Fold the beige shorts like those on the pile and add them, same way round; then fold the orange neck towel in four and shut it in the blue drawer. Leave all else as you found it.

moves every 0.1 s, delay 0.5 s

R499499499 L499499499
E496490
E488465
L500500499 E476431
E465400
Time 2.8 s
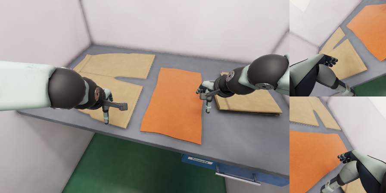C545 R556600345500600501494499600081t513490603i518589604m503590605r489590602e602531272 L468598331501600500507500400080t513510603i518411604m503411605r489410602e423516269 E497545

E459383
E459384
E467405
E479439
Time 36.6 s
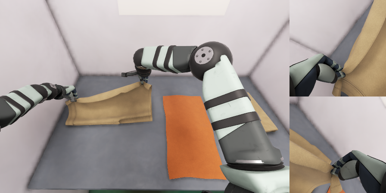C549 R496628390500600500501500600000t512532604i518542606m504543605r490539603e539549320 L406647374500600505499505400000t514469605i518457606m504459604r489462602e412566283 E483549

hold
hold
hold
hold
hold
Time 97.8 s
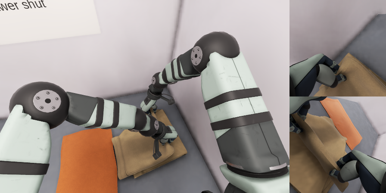C549 R509648353529595512412532464002t513526604i518541605m504540606r489540603e537542317 L524649315495600498407495463002t512477604i518462604m504462606r489461603e453552290 E483549

R511511503502500497500 L512510503e510522501
R509508502501500497500 L510508503500500501500e509517500
R506506501501500498500 L506506502e509511499
R504504501 L504504501e504509500
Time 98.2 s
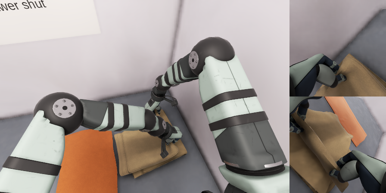C549 R515654356534593513414536465003t513526604i518542605m504540606r489540603e537546319 L531655318493600497408492462002t512477604i518462604m504462606r489461603e457562292 E483549

hold
hold
R500500498500500499500 L499501498
hold
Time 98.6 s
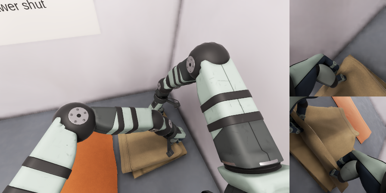C549 R519659358537592515415540465002t513526604i518542605m504540606r489539603e537549320 L535660320491599496408490463002t512477604i518462604m504462606r489461603e461571293 E483549

hold
hold
hold
hold
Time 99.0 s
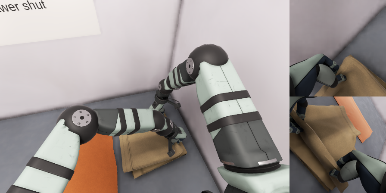C549 R520660358537592515415540465002t513526604i518542605m504540606r489539603e537551321 L536661320491600496408490462002t512477604i518462604m504462606r489461603e462573293 E483549

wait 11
L500499499
R500500499 L501500499500499500500
R501500499501499499500 L503500500
R502500500501498499500 L505500501501498499500
R502499500501497499500 L507500502501497498500e502511501
R502500499500497499500 L508500502501497498500e500516500
R502500499500497499500 L508500502501498498500e501517500
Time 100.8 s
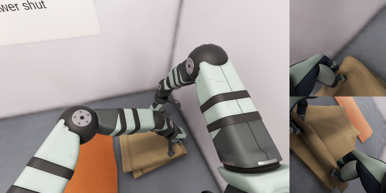C549 R520660358538591515416541465002t513526604i518542605m504540606r489539603e537550320 L536661320491599496408490462002t512477604i518462604m504462606r489461603e462573293 E483549

R503500500501498498500 L508499502501498498500e501515499
R503500500501498498500 L507500501501497499500e501514498
R502500499 L506500501500498499500e502512498
R501500499500499500500 L505499500500499499500e503510499
